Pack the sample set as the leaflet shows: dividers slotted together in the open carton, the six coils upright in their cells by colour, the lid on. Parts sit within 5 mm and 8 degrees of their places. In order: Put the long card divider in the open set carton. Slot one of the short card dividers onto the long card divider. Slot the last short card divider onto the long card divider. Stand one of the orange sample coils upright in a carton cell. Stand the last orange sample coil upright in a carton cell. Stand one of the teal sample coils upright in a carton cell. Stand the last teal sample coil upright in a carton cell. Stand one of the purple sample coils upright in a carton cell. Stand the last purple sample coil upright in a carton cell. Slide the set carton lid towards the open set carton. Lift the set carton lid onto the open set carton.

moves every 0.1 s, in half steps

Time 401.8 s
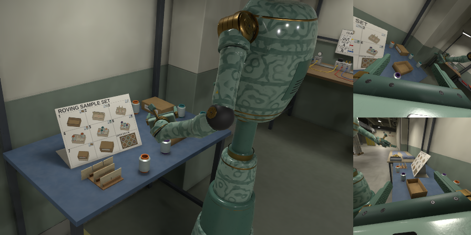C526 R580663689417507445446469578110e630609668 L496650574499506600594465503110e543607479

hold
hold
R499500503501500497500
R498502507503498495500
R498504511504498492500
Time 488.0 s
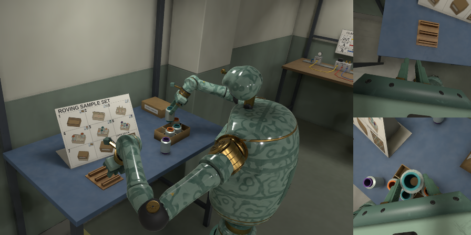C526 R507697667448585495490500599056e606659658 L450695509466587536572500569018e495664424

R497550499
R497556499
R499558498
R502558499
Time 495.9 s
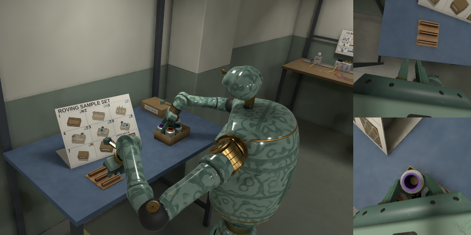C526 R497719656452587495490501599062e595670653 L450695509466587536572500569018e495664424

hold
hold
R502484499
R502466499
R502446499
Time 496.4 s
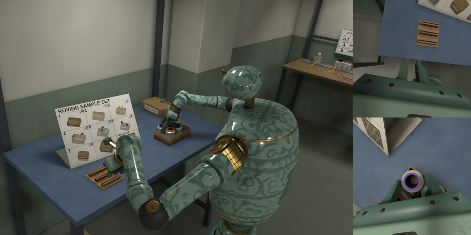C526 R497716655452588495490501599062e595669654 L450695509466587536572500569018e495664424

R502436499
R500442500
R500458500
R500478500
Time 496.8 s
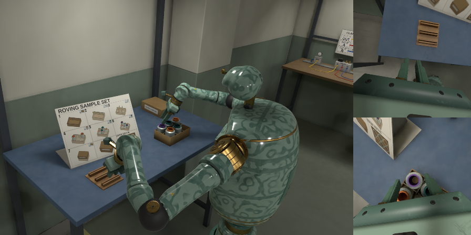C526 R497704656452587495490501599062e595664655 L450695509466587536572500569018e495664424

hold
hold
hold
B500499500
B502496500
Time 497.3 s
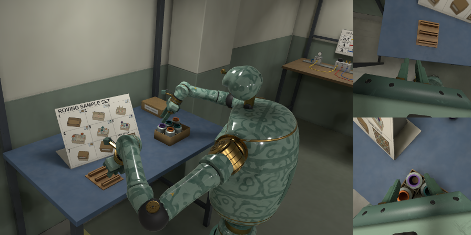C526 R497704656452588495490501599062e595664656 L450695509466587536572500569018e495664424

B506493500
B509489500
B512484500
B515480500
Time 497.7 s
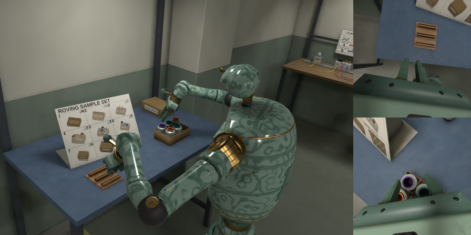C526 R496704661452588495490500599062e594664661 L449695515466587537572499569018e494664430

B518477500
R500500500 B521474500
B523472500
B524469500
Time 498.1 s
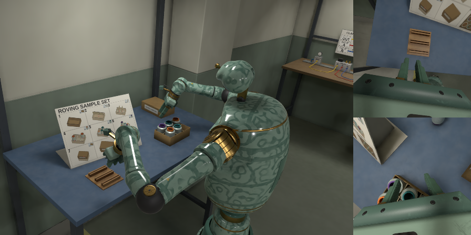C526 R493704675452588495490501599062e591664675 L446695529466587536572500569018e491664443

B525467501
B527466501
B528465500
B528464500
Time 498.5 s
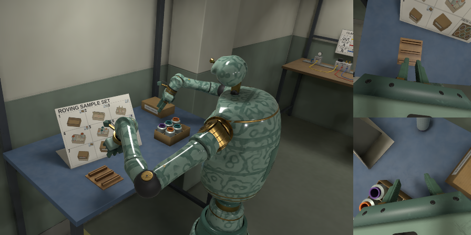C526 R489704693452588495490501599062e587664693 L442695546466587536572500569018e488664461

B528464500
B528465500
B528465500
B526467500
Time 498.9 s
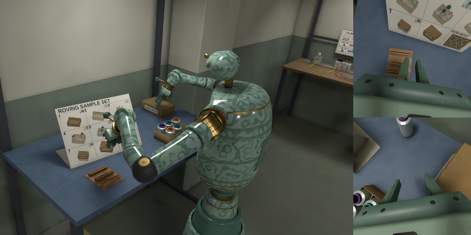C526 R485704712452588494490501599062e583664712 L438695565466587536572500569018e484664480

B525468500
B523471500
B521474501
B518477500
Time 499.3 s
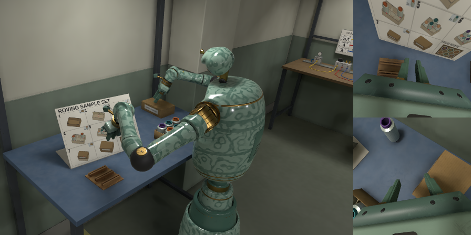C526 R481704727452588494490501599062e580664727 L435695581466587536572500569018e481664496

B515480500
B513483500
B510487500
B507492500
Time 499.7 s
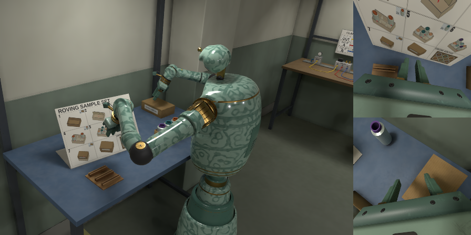C526 R480704737452588494490501599062e578664737 L433695590466587536572500569018e479664505

B503496500
hold
hold
hold
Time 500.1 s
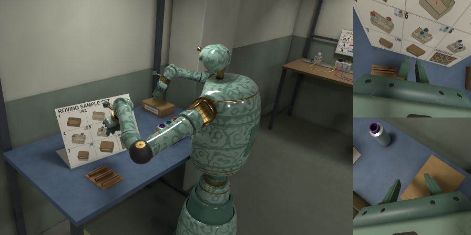C526 R480704738452587494490501599062e578664738 L433694591466587536572500569018e479664506

hold
R483498487500502500518
R465496472501502502500
R442494454499504504500
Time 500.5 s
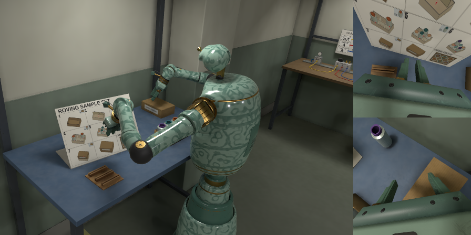C526 R476703735451587495490501600080e574664737 L433694591466587536572500569018e479664506

R426496445499506504500
R419498437499506504500
R419500437502506506500
R417502435502506506500
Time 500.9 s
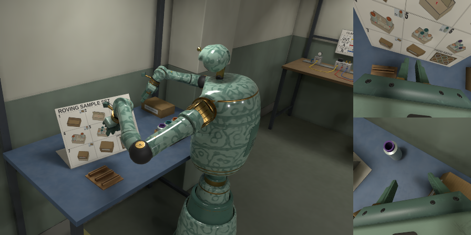C526 R459703722449586497495501600080e559667731 L433695591466587536572500569018e479664506

R415504436500506506500
R417506437500506506500
R425510441502506506500
R440508453502506506500
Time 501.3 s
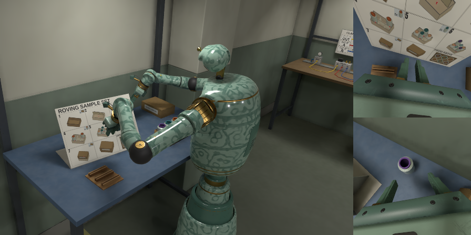C526 R441705709446584499499500600080e542668721 L433695591466587536572500569018e479664506

R459506467
R480502484
R494500496
hold
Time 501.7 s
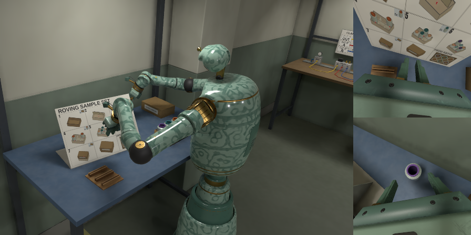C526 R436706705444583500500500600080e537668716 L433695591466587536572500569018e479664506

hold
hold
R490516501
R479534505
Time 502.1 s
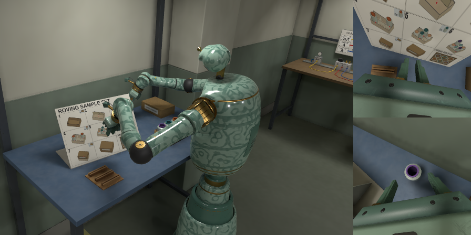C526 R434708705444583500500500600080e537668715 L433695591466587536572500569018e479664506

R470546504498500501500
R467548503
R470544500
R477534500
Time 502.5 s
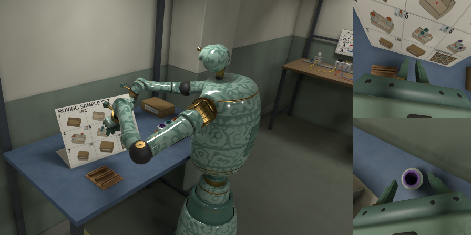C526 R428718706444583499500501600080e531671708 L433695591466587536572500569018e479664506

R487520500
hold
hold
R502498499501500502466
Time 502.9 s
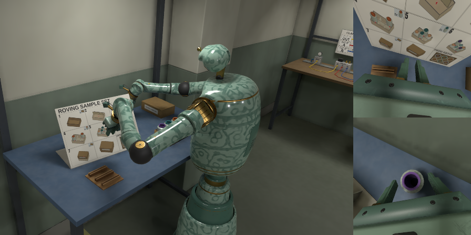C526 R427720706444583500500501600080e530671705 L433695591466587536572500569018e479664506

hold
hold
R500498500
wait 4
R500498500
hold
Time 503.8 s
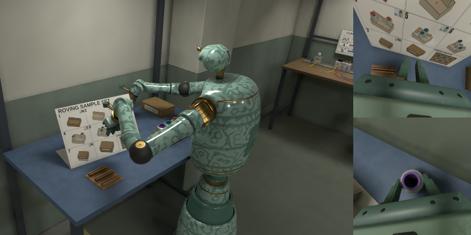C526 R426720706444583500500501600055e530671705 L433695591466587536572500569018e479664506

hold
hold
R500476500
R502450499
R506424498
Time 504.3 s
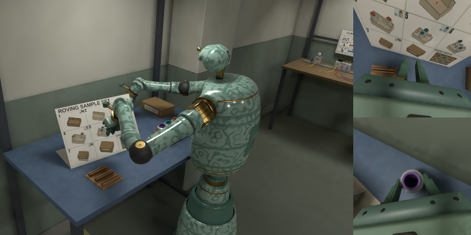C526 R426715706444583500500501600055e530669707 L433695591466587536572500569018e479664506

R513412495500496500500
R528406490500486500500
R545414483500478500500
R562438477500470500500
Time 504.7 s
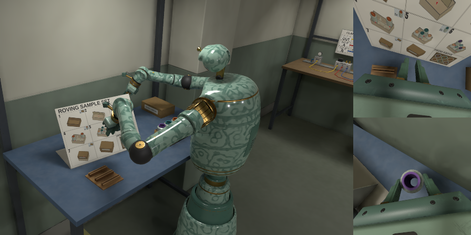C526 R432697704443582495492500600055e534662715 L433695591466587536572499569018e479664506

R573464471499464498500
R578482469499462498500
R580492469499462498500
R581496470500462500500
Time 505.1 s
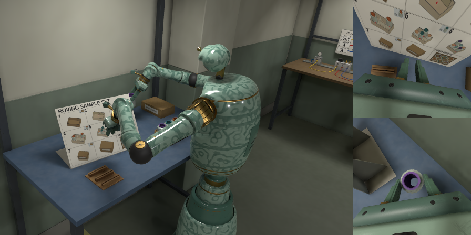C526 R447691697447583481466500594055e545662725 L433695591466587536572499569018e479664506

R581496470500462500500
R580498469499462498500
R580498469499462498500
R581498470497462499500
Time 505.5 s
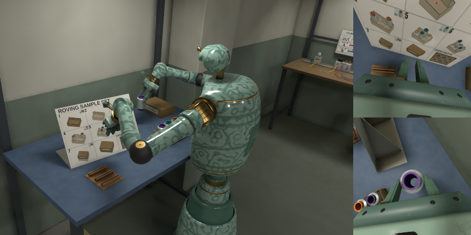C526 R464691691454583468442499582055e556662731 L433695591466587536572499569018e479664506

R581500470497460499500
R581500470500462500500
R581500470500462500500e541504514
R583500472499462498500
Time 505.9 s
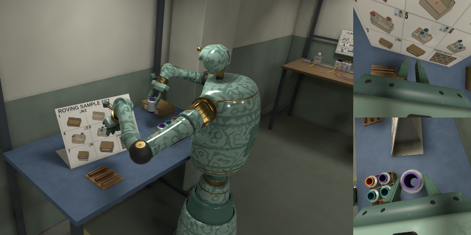C526 R481691685464583456422499563055e566663735 L433695591466587536572499569018e479664506

R583502472499462498500
R583502472500462500500
R581502472500462500500
R583502472499460498500
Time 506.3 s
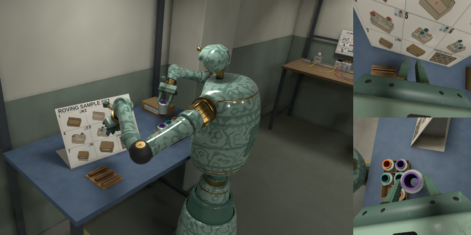C526 R498691679477583449408499539055e574662738 L433695591466587536572499569018e479664506

R583504472499460498500
R583506472499462498500
R582506474499462498500
R580506475499464498500
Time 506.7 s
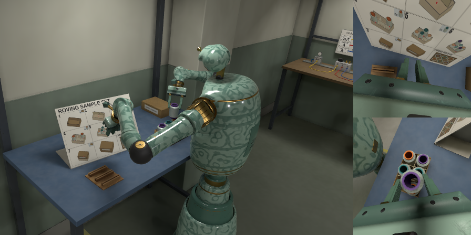C526 R516692673493583445401499512055e581660739 L433695591466587536572500569018e479664506

R576506476500466500500
R561504481500472500500
R544502487499478498500
R523502492
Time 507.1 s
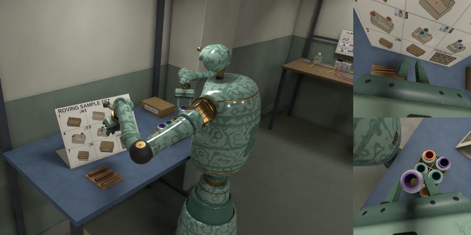C526 R529693669504583444400500492055e585659740 L433695591466587536572500569018e479664506

R509500497
hold
hold
R497522499
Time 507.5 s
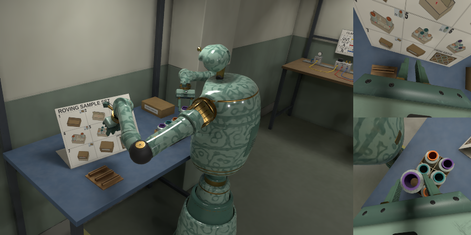C526 R530694669505583444400500490055e586659740 L433695591466587536572500569018e479664506

R497546497
R497562499
R498568501
R500572500
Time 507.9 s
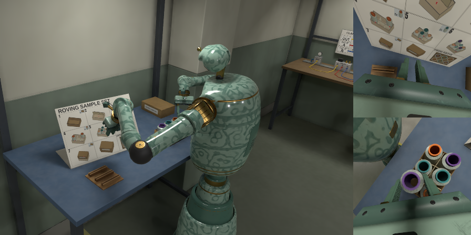C526 R529706668506583444400500490055e587664739 L433695591466587536572500569018e479664506

R502570499
R500558500
R500542500501500502510
R500522500501500502507
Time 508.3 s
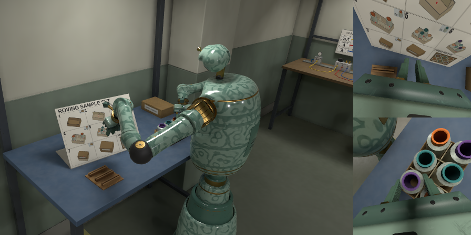C526 R529719668505583444400500490062e588669737 L433695591466587536572500569018e479664506

R502506499500500500500
hold
hold
hold
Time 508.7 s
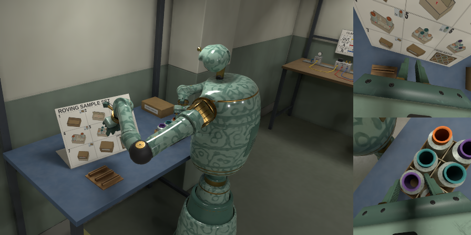C526 R529719668505583444401499490062e588669737 L433695591466587536572500569018e479664506

R501478502
R499454504
R496430512500506500500
R489422523500514500500
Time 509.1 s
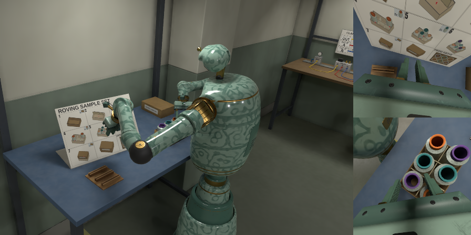C526 R529711669504583444400499492062e588666738 L433695591466587536572500569018e479664506

R476444542500524500500
R465472558500532500540
R462488568501536497540
R460494569501538497540
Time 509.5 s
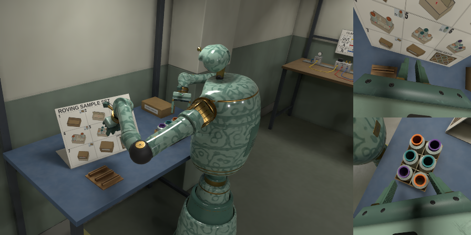C526 R522703681493583445401500513100e592660740 L433695591466587536572500569018e479664506

R460496569502538499510
R462496570503538501500
R462498570503538501500
R461500570502538499500
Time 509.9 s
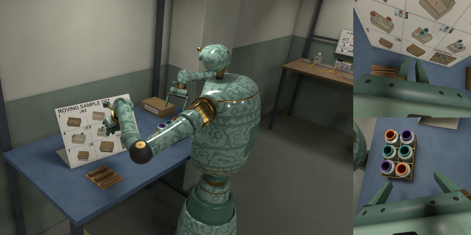C526 R514702696478584450408500540110e596658740 L433695591466587536572500569018e479664506

R461500570502538499500
R461500570502538499500
R461502572502538499500
R463502572502536499500
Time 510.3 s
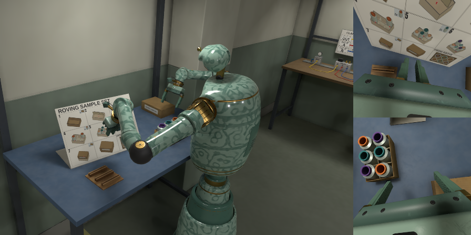C526 R505703711467585459423501564110e596658740 L433695591466587536572500569018e479664506

R463502572502538499500
R463502572502538499500
R462504570502538499500
R463506572502538499500
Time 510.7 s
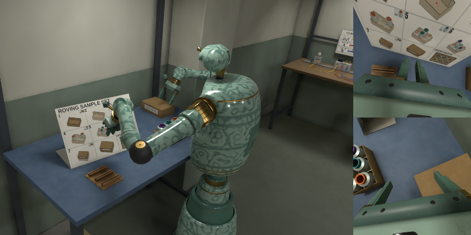C526 R497704726457585470444501583110e593659740 L433695591466587536572500569018e479664506

R463506572502538499500
R463506572502538499500
R465506571502536499500
R466508569502534499500
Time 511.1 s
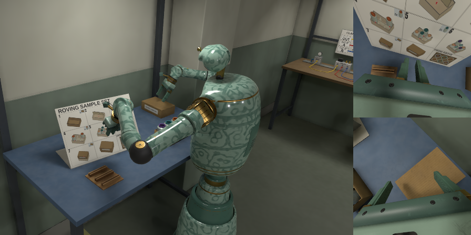C526 R490705742452586483468502595110e588661739 L433695591466587536572500569018e479664506

R474506553502528499500
R481504536502520499500
R491502518502512499500
R497500505
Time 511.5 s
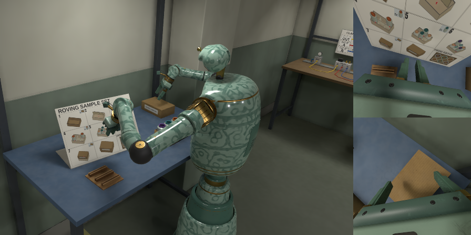C526 R485707751451586491484501599110e583662739 L433695591466587536572500569018e479664506

hold
hold
R503518501
R505538503503500501500
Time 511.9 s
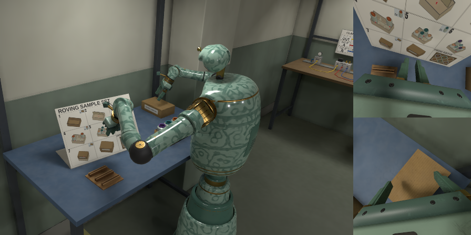C526 R486709751451586491484501599110e583662739 L433695591466587536572500569018e479664506

R507550502
R506548504502500499500
R503538503
R502524499
